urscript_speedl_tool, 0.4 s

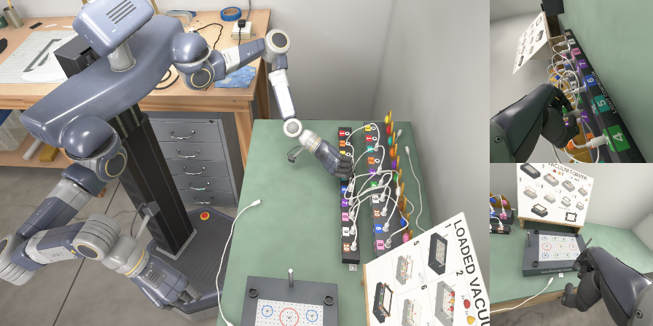R -213 774 333, 17 97 20, 76 0 -65, 17, tips 17 25 106, 17 69 108, 7 44 74, -10 40 66, -22 39 59. L 255 954 786, 89 45 3, -7 7 100, 1, tips 18 -35 106, 19 -55 108, 7 -45 62, -10 -43 56, -22 -42 51. Base. Camera 1032, -8 74 66, 99 11 0

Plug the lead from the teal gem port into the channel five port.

speedl(in_tool([0.000, 0.000, 0.000, 0.00, 0.00, 0.00]), a=5) # right
rq_move(209) # right
set_thumb([0.000, 0.000, 0.000]) # right
set_index([0.000, 0.000, 0.000]) # right
set_middle([0.000, 0.000, 0.000]) # right
set_ring([0.000, 0.000, 0.000]) # right
set_little([0.000, 0.000, 0.000]) # right
speedl(in_tool([0.020, 0.001, 0.021, 0.00, 0.00, 0.00]), a=5) # left
rq_move(254) # left
set_thumb([-0.002, 0.013, 0.008]) # left
set_index([-0.003, -0.013, 0.008]) # left
set_middle([0.000, 0.000, 0.000]) # left
set_ring([0.000, 0.000, 0.000]) # left
set_little([0.000, 0.000, 0.000]) # left
set_base([0.000, 0.000, 0.000])
